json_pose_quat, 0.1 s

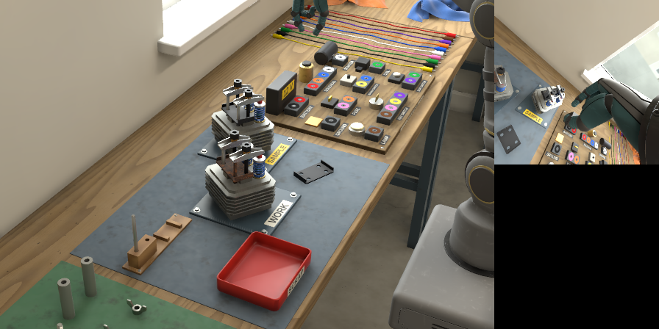R 492 -186 316, 0 0 -100, 99 -13 0, 10, tips 13 22 103, 14 54 104, 5 37 61. Base. Camera 9 1082 887, 36 -75 -55, -90 -44 2
{"arm": {"position": [0.492, -0.186, 0.316], "rotation": [0.002, -0.752, -0.659, 0.001], "gripper": 0.010, "thumb": [0.013, 0.022, 0.103], "index": [0.014, 0.054, 0.104], "middle": [0.005, 0.037, 0.061]}, "base": [0.000, 0.000, 0.000]}

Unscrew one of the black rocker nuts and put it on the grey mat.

{"arm": {"position": [0.540, -0.140, 0.302], "rotation": [0.001, -0.775, -0.632, 0.001], "gripper": 0.015, "thumb": [0.013, 0.020, 0.104], "index": [0.012, 0.059, 0.105], "middle": [0.005, 0.037, 0.062]}}
